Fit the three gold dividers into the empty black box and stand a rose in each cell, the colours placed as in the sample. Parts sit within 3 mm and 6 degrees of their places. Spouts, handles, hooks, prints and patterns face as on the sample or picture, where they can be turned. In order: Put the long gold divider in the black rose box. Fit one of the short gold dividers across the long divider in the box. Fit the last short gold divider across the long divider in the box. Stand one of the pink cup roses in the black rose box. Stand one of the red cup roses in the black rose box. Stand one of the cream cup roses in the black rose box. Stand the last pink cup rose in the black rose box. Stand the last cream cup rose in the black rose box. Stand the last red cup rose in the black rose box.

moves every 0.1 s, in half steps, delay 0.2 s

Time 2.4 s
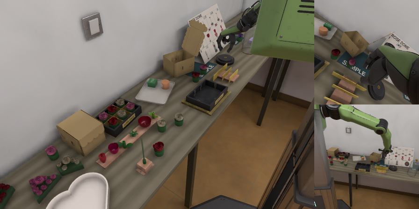C539 R582639538496600503422495562021t515528625i524563625m506564626r490540566e623539478

R500500500t500504499i500497499m500495499r500500499
R500508500t500503499i500498499m500498499e500508500
R500522500t500501500i500501500m500501500e500522500
R500536500t500499500i500502500e500536500
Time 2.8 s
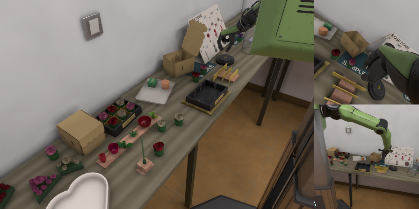C539 R582639538496600503422495562011t515533624i524560625m506560625r490540566e623540478

R498546501i500501501r500500501e502548496
R498556501t500499500e504556492
R498554501e504554495
R498548501e502548496
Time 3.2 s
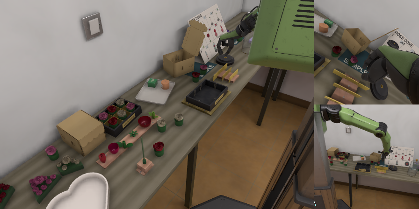C539 R582648538496600504422494562013t515533624i524561625m506561625r490540566e624550477

R498546504e502546499
R500548503e502546499
R498546501e500544500
R498544501e500542500
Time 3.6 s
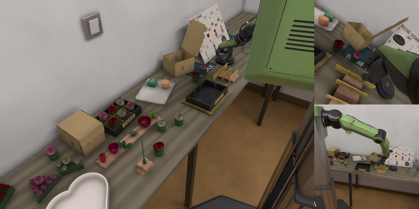C539 R582659538495600505422494562013t515533624i524560626m506561625r490540566e624560477

R498546504e500544500
R500542503e498540501
R498530501e495528506
R498514501e496512505
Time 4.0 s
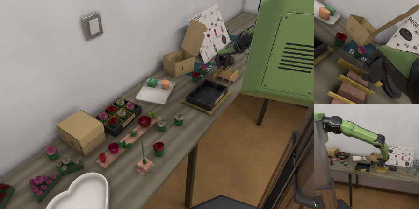C539 R582669538495600504422494562013t515533624i524560626m506561625r490540566e624570477

hold
hold
hold
hold
